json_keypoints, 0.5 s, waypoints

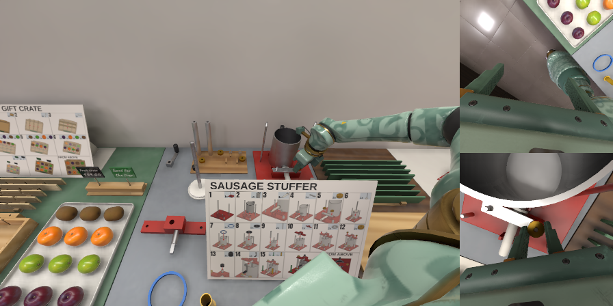R 409 -525 73, 21 -1 -98, 12 -99 3, 28. L 300 442 343, 1 0 -100, 0 -100 0, 110. Base. Camera 116 -41 625, 63 -36 -69, -49 -87 0
{"right": {"points": [383.5, -524.1, 189.9, 406.4, -501.3, 71.9, 412.2, -548.9, 73.6]}, "left": {"points": [299.7, 442.9, 462.6, 300.3, 377.4, 342.9, 300.4, 507.4, 342.4]}, "base": [0.0, 0.0, 0.000]}

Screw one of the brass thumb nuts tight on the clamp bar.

{"right": {"points": [383.4, -522.3, 189.3, 429.4, -499.6, 76.4, 387.8, -545.2, 67.5]}, "left": {"points": [300.0, 443.0, 462.4, 300.6, 377.6, 342.7, 300.7, 507.6, 342.2]}, "base": [-0.1, 0.1, 0.000]}
